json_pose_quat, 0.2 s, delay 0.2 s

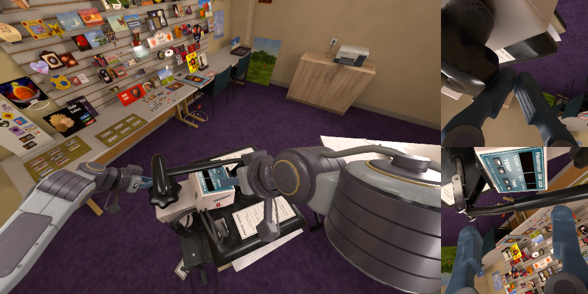R 370 -124 1486, 50 15 -85, -1 99 17, 64. L 537 119 1316, 13 -58 -80, 84 50 -23, 0. Base. Head -20 50. Camera 232 -26 1791, 60 -22 -77, -34 -94 0
{"right": {"position": [0.370, -0.124, 1.486], "rotation": [0.260, 0.019, 0.962, 0.083], "gripper": 0.064}, "left": {"position": [0.537, 0.119, 1.316], "rotation": [0.202, 0.439, 0.842, -0.242], "gripper": 0.000}, "base": [0.000, 0.000, 0.000], "head": [-0.348, 0.872]}

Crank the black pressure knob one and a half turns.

{"right": {"position": [0.370, -0.125, 1.486], "rotation": [0.260, 0.018, 0.962, 0.082]}, "left": {"position": [0.548, 0.134, 1.321], "rotation": [0.219, 0.433, 0.845, -0.224]}, "base": [0.000, 0.000, -0.001], "head": [-0.347, 0.871]}
